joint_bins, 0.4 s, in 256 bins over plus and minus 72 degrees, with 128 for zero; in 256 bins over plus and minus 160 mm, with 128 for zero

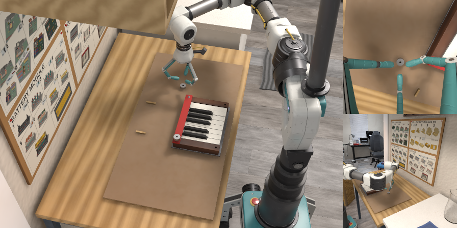R joints 100 80 -96 114 -91 88 145, 427 -356 46, 0 0 -100, 37 93 0, 33, tips 0 -23 168, 20 12 168, -20 11 168. Torso joints 281. Base. Camera 419 1043 1513, 3 -64 -77, -100 -3 -1

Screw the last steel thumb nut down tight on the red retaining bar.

125 128 127 128 126 124 128 49 128 128 128 128 128 128 128 128 128 128 128 128 128
